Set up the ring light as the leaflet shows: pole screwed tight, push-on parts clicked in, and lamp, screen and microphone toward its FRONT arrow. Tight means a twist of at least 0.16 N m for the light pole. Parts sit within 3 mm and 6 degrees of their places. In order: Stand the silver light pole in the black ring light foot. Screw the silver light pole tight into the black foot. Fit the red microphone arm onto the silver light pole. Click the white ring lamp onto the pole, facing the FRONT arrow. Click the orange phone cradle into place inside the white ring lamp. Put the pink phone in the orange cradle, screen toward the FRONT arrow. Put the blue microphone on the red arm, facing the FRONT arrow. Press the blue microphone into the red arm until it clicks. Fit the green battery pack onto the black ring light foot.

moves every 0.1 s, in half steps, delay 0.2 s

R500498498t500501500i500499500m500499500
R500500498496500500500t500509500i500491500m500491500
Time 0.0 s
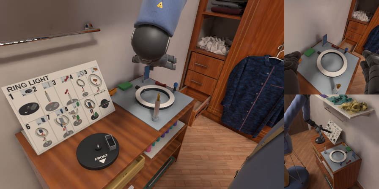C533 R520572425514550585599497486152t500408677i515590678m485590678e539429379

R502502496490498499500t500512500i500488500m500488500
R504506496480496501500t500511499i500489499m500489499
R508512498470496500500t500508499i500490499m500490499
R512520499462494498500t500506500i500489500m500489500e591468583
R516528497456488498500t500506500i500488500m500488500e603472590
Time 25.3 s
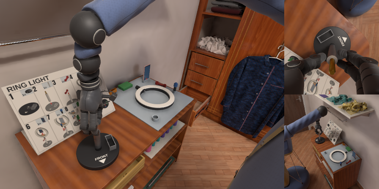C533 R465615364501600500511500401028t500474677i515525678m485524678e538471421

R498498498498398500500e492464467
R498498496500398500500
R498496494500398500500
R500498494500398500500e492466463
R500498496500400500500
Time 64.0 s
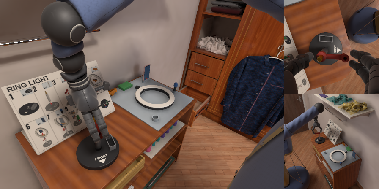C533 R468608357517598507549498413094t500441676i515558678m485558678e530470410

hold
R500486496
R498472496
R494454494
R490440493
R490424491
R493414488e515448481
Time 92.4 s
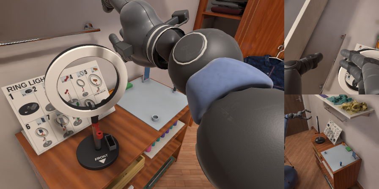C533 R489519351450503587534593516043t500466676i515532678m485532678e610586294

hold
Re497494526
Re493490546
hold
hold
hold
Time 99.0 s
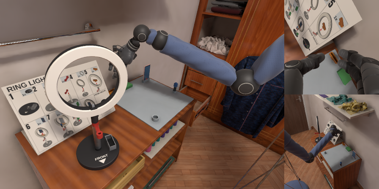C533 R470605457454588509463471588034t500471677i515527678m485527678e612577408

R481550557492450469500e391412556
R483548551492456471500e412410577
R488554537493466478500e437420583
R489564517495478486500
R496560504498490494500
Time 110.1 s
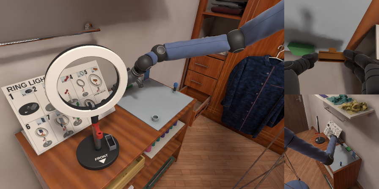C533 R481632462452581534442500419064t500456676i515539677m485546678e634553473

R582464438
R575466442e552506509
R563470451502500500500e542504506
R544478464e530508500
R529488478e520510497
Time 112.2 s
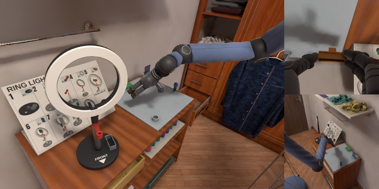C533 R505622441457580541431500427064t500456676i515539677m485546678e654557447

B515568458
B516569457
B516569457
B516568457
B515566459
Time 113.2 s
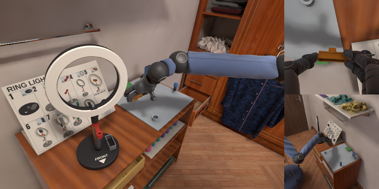C533 R503622430471580552413500451064t500456676i515539677m485546678e648557392

B507535479
B505527484
B504519488
B502510493
hold
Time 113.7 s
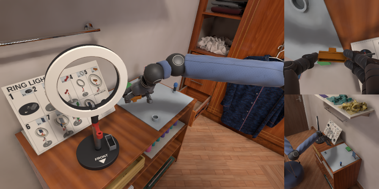C533 R502622427476580554409500459064t500456676i515539677m485546678e644557378

hold
hold
hold
hold
R505492484500496502500t500517497i500492499
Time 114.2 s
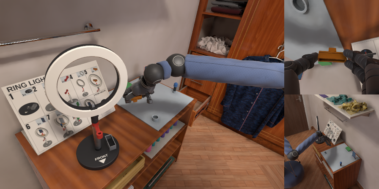C533 R502622427476580555409500459064t500456676i515539677m485546678e644557378

R516488473500494504500
R525480453502488504500
R530472434502482506500
R531464414500476508500
R530456398496468508500
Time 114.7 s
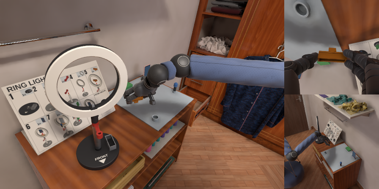C533 R506619420470579553412498453064t500456676i515539678m485546678e654553379

R518450387494464506500e564470500
R505446384492462504500e540476504
R486446385488460501500e501488512
R472444388486460497500e463496524
R456440393486468493500e416506533
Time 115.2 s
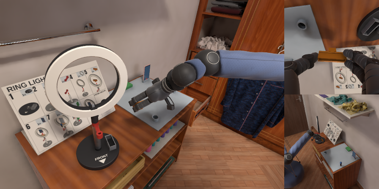C533 R510608394453579540427492432064t500456676i515539678m485546678e666547379

R447440405488480491500e382510537
R456456433492492492500
R472474462
R479480477496502496500
R483482479498504496500
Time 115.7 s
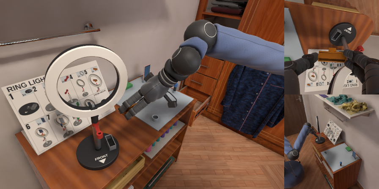C533 R500594368449584521445487418064t500456676i515539678m485546678e644549386

R481482479500504496500
R479482479500504496500e439488521
R477482479498504496500e438472535
R477482477498504496500e439446553
R481482477500506496500e438426567
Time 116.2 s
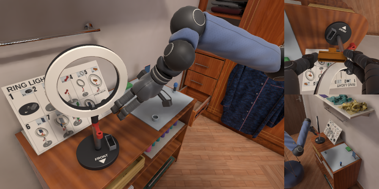C533 R495590363452585522442488420064t500456676i515539678m485546678e627547391

R483482481500506498500e436412565
R485484485500508498500e434408562
R485484485500508496500e429406556
R485486485500508496500e427404550
R483486483500508496500e425406544
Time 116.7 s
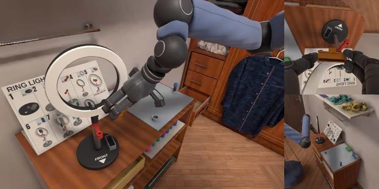C533 R490587359455586525437489423064t500456676i515539678m485546678e608524407

R485486483500508496500e426410536
R483484483498508496500e426410526
R483484485500508496500e427416520
R485484485500508496500e427418512
R485486483500508496500e428422506
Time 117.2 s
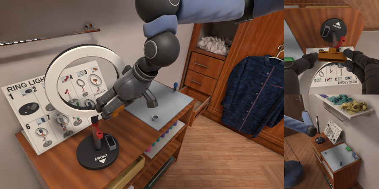C533 R486584355458586528431490428064t500456676i515539678m485546678e585500415

R483484485500508496500e428420500
R471482488502514496500e406406493
R458478494502520496500e385388476
R450476495504522494500e378388461
R450476499504522494500e394396458
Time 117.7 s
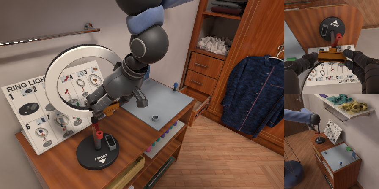C533 R480580352463587533424493436064t500456676i515539678m485546678e559475413

R455488523502516496500e443412477
R461500548e484424497
R473504551e506436504
R482502535e510464507
R491500516e510494509
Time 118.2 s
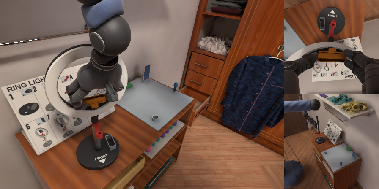C533 R468578359471587540416497447064t500456676i515539678m485546678e543451406

R496498502e508506508
Re506506506
hold
hold
R502498494498500498500
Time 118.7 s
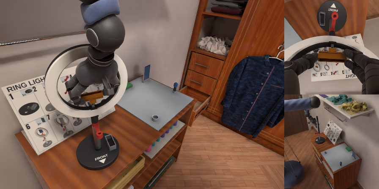C533 R466578363471587540416496446064t500456676i515539678m485546678e544449407

R503498490496498498500
R502502492
R502506494
R500508496
R498508496
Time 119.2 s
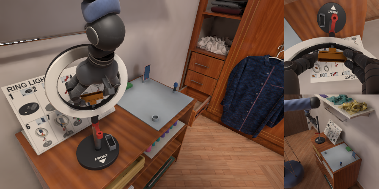C533 R467579362471588538416496446064t500456676i515539678m485546678e545450407

R498508496
R500508498
R500510498
R500510496
R500508496
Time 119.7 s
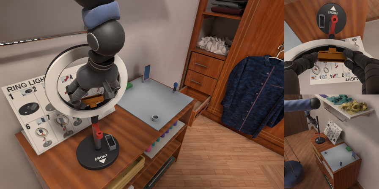C533 R467582362471588538416496446064t500456676i515539678m485546678e545453407

R500510496
R500514498
R500518498
R498498498500500500500i500490498m500482497
R500498498
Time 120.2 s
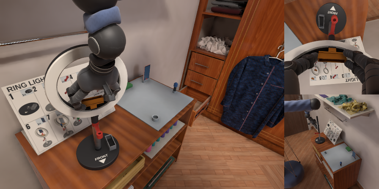C533 R467583362471588538416496446064t500456676i515539677m485546678e545454407

hold
hold
hold
hold
R500498496500500498500t500519496
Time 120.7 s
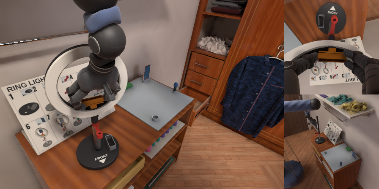C533 R467583362471588538416496446064t500456676i515539677m485546678e546454407

hold
R500496498
hold
R500496496
hold
hold
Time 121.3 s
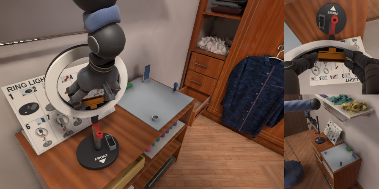C533 R467583362471588538416496446064t500456676i515539677m485546678e546454407

Rt500514497i500492499m500486498
Rt500505500i500497500m500495500
Rt500499500i500501500m500501500
Rt500498500i500502500m500502500
Rt500497500i500504500m500503500
Rt500496500i500505500m500504500
Rt500495500i500509500m500505500
Rm500501500
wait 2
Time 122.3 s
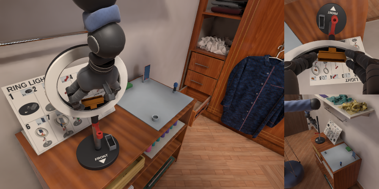C533 R467583362471588538416496446077t500450677i515546678m485552679e545454407

Ri500501501
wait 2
R505486490
R509476478e492482498
R521474455e467450478
R536480438500502500500t500496500i500504500m500503500e450440465
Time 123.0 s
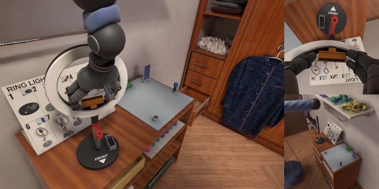C533 R467581361471588538416496446079t500449677i515550678m485551679e544452407

R560490433496510504500e462458472
R585502445490522507500e498490498
R603518486483534513500e554526537
R609532524477544517500e610546570
R600534542475544517500e638546580
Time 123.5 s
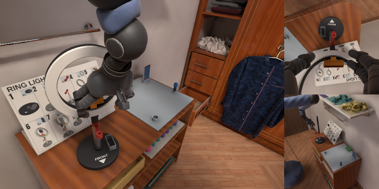C533 R483579347471588536411489455086t500445677i515553678m485553679e540445404

R586528545477540517500e650540575
R576526542479538517500e659540563
R566520542481536515500e663538555
R556516545483534515500e668534547
R551514549483534515500e674534536
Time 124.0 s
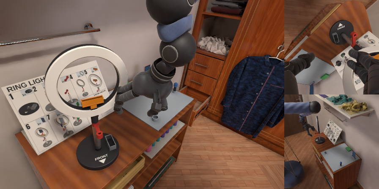C533 R507588359469591529405469496086t500445677i515553678m485553679e578455421

R549516555483532517500e681530524
R543510560485532517500e675524516
R537508562485532517500e666522503
R528504574483532519500e671518492
R523504591483534521500e665516481
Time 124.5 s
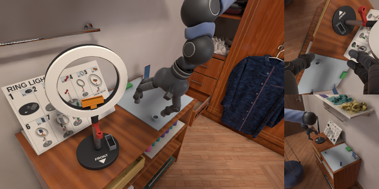C533 R520592375465590526415458531086t500445677i515553678m485553679e619462426

R514498607483538523500e647510478
R503494616485538525500e622508475
R495492624484536527500e606508474
R495496626484534529500e594512473
R497502626486532531500e584518475
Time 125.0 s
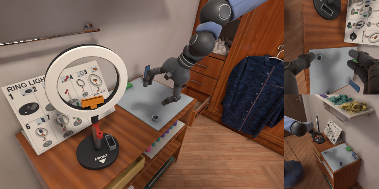C533 R524592402456586525440451563086t500445677i515553678m485553679e653464422

R501506626488532533500e569522476
R503510626486532537500e557532475
R505514624486530539500e545534479
R507518623488530541500e529536484
R507520623488532543500
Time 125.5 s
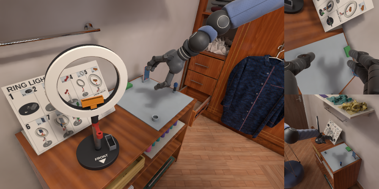C533 R523594437441575529478450584086t500445677i515553678m485553679e669470416

R509524621487532545500
R511528621489530545500
R511530619489530545500e474568497
R509530619489532547500e462578496
R509532619489532547500e452590493
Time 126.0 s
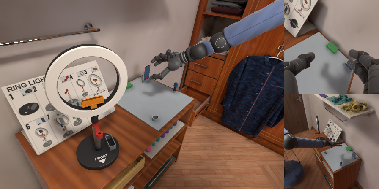C533 R526600472426553540521462590086t500445677i515553678m485554679e669483413

R511534617489530547500e440604491
R508532603492526544500e435604486
R504528574494520532500e439590487
R497524552497516524500e447580483
R493522546497514520500e458590472
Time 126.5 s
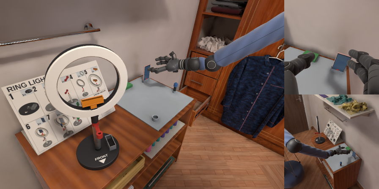C533 R530609503421528555554487583086t500445677i515553678m485554679e657504411

R492528544497512518500e458602462
R488544541497510514500e442606459
R480552533497508510500e428600460
R479544519e438578464
R484530505e455554475
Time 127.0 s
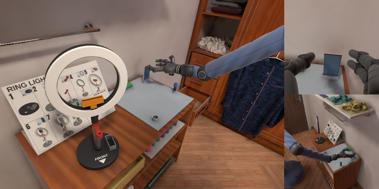C533 R529617517423518562563499578086t500445677i515553678m485554679e646527403

hold
hold
hold
R496498496
R494500498
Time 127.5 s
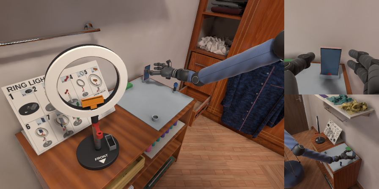C533 R527623519424517563564500577086t500445677i515553678m485554679e642532400

R486506499500502500500
R480512503500502498500e461530486
R475516511e447538481
R475516515e437540480
R479514515e437534484
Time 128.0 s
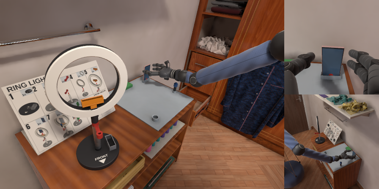C533 R524625520425518563564500576086t500445677i515553678m485554679e638535399

R485510509500502500500e449526487
R494502504
hold
hold
hold
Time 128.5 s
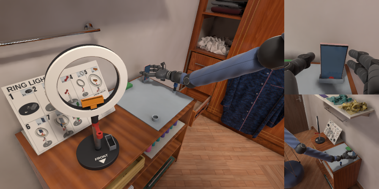C533 R520630523425518564565500576086t500445677i515553678m485554679e629541395

hold
hold
R498494496
R498492496
hold
R500494498
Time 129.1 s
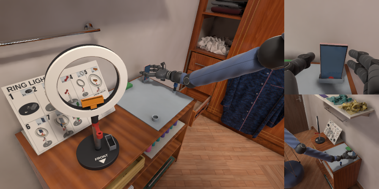C533 R519629523425518564565500576086t500445677i515553678m485554679e629541395

hold
hold
R502496496
R504494498t500503500i500498500m500498500
R504494498t500511500i500489500m500490500
Rt500512500i500488500m500489500
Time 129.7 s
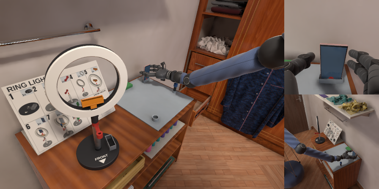C533 R520629523425518564565500576085t500445677i515553678m485553679e629541395

Rt500512500i500488500m500488500
Rt500504499i500497499m500496499
Rt500511498i500492498m500492498
Rt500520495i500485497m500485497
Rt500524494i500482496m500482496
Rt500525494i500479496m500480496
R500488496e494508496
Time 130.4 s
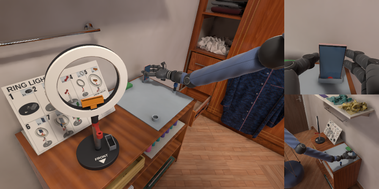C533 R520629524425518564565500576060t500459676i515542678m485542678e629541395

R500480496e506504496
R502468496e516500499
R502458498e522496499
R500460498e516498499
R500470496e508502498
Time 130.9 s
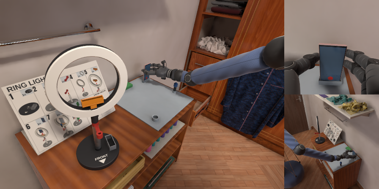C533 R520625524425518564565500576060t500459676i515542678m485542678e633541395

R500480498e498502498
hold
hold
hold
R499490482e504510492
R498486464e525516483
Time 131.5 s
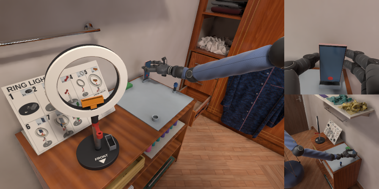C533 R520621524425518564565500576060t500459676i515542678m485542678e639540395

R499482444502500498500e546520473
R500474428502498498500e556514471
R499468408500498498500e570502474
R496464390500498498500e573492478
R495464378e573490480
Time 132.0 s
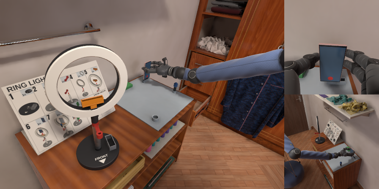C533 R520617510425519564565498576060t500459676i515542678m485542678e655542389

R495462376502496500500e567488480
R495464376502496498500e559488479
R495464376e553488479
R495464374502496500500e549490481
R497466372e545492481
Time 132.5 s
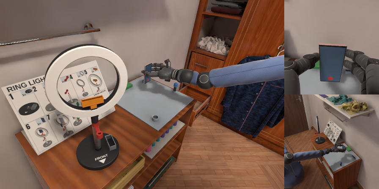C533 R519608482425520563564497577060t500459676i515542678m485542678e671538384

R497466374502496500500
R495466374502496500500
R495468374502494502500
R497468374e527500479
R497470374502496502500
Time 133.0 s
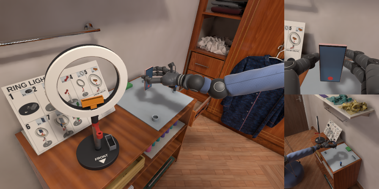C533 R519599444424521562562495578060t500459676i515541678m485542678e685537377

R495470372502494502500
R495472372502494502500
R493470373502496504500e512522469
R485470375e498536464
R475464376502502504500e485554453
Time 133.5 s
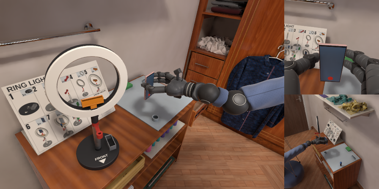C533 R518591411421519558559495581060t500459676i515541678m485542678e689541369

R465460380502506504500e467574440
R456456385500510504500e450590425
R450456399500512504500e437596416
R449458411500514502500e425594412
R450462421500514502500e417590405
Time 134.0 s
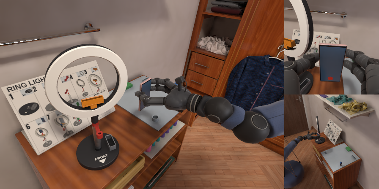C533 R510581379424517562563497578060t500459676i515541678m485541678e678562352

R450460431500516502500e409584403
R449462437500516502500
R449462439500516502500
R447462443500516502500
R447462447500518502500e388550398
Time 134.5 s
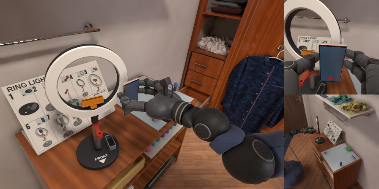C533 R497572361433517572573498569060t500459676i515541678m485541678e653584324

R447464449500518502500e383540401
R440462457500518502500e377530405
R434460466500518502500e369518408
R435464482498516500500e378508417
R443476515498512500500e416502429
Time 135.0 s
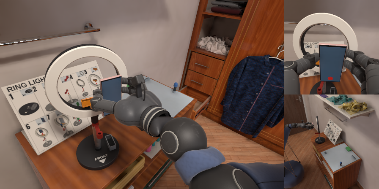C533 R482562349445517582583500556060t500459676i515541678m485541678e620594297

R456486542e453498441
R474494541e481498451
R486496527e494500460
Re501500480
R500498500
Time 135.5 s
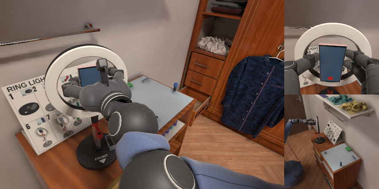C533 R470558355451518585587500550060t500459676i515541678m485541678e607594281

hold
hold
hold
hold
R500498498
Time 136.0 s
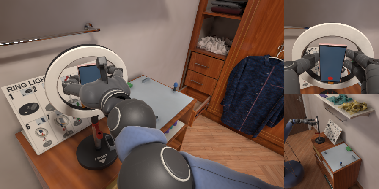C533 R470558356450518585586500550060t500459676i515541678m485541678e607594280

R500500498
hold
R500498496
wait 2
R498496500
R496498504
